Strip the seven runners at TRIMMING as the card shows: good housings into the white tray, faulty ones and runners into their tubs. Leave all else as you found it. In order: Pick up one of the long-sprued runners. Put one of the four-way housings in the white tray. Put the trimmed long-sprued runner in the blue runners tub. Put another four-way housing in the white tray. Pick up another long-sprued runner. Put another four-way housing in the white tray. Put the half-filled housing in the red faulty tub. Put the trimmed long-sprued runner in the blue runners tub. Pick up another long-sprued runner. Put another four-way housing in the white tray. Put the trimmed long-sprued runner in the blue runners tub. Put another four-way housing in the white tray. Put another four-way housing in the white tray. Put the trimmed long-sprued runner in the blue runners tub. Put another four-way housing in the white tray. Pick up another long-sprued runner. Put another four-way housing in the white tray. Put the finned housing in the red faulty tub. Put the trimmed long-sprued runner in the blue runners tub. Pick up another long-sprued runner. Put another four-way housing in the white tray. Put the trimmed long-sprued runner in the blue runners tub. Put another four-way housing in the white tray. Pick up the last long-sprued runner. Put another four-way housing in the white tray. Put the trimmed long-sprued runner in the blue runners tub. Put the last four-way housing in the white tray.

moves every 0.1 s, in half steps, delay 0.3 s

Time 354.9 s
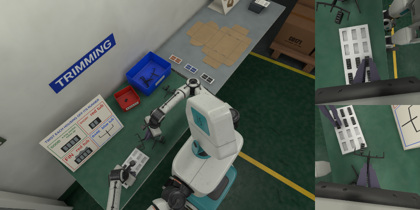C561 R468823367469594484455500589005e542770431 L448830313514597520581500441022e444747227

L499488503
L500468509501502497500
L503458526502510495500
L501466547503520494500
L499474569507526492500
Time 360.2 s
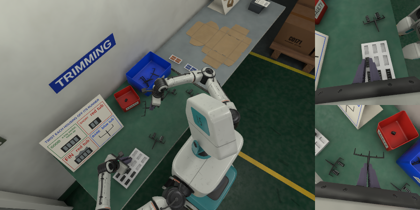C561 R476805416474596496506505600005e563759442 L442825335528588538581500442013e437746238

R509494612504536498500e508490502
R510500609504536498500e503494501
R509498612502536499500e500490500
R509500612503536501500
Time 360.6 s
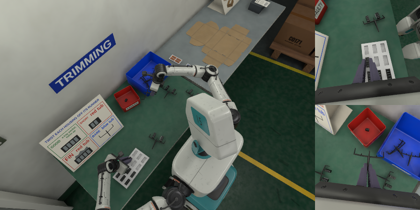C561 R479800440477597503532504594005e566755443 L442825335528588538581500441013e437746238

R509502612504538500500
R508500610505538502500
R508500610505536502500
R507500604505534502500
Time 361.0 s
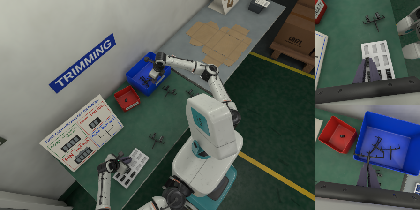C561 R481800464480598510557503582005e565753443 L442825335528588538581500441013e437747238

R506500581505526502500
R504500557505518502500
R501500531505510502500
R499500510
